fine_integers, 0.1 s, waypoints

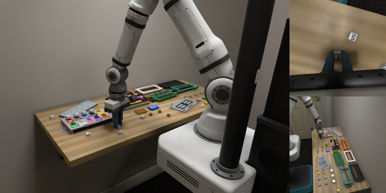R 416 187 12, 0 0 -100, -30 96 0, 17. Camera -328 664 498, 71 -59 -37, -63 -78 3
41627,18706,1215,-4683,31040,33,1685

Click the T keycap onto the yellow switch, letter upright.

41626,18705,1808,-4805,31013,41,0
